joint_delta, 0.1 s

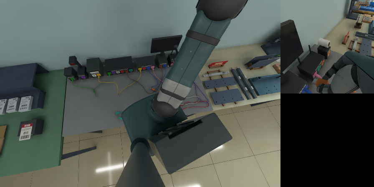R joints 50 27 140 -24 63, 371 -316 218, 58 14 -80, -13 -96 -27, 4, tips 17 33 125, 16 58 126, 7 45 62. Torso joints 778. Base. Head -24 69. Camera -9 149 903, 33 -15 -93, -41 -91 0

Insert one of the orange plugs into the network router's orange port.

R541621461354496496t500513496i502487495m500500501 B500500500
